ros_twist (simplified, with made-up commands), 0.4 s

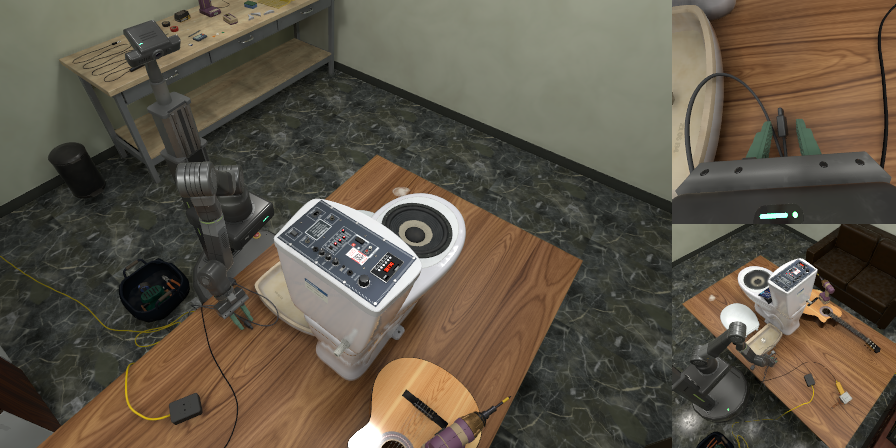R 420 -371 24, 57 -9 -82, -16 -99 0, 34. Camera 1033 -745 1351, -34 55 -77, 85 53 1

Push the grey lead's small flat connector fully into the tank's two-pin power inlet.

twist: {linear: {x: -0.005, y: 0.001, z: -0.006}, angular: {x: 0.00, y: 0.00, z: 0.00}}
gripper: {position: 0.000}
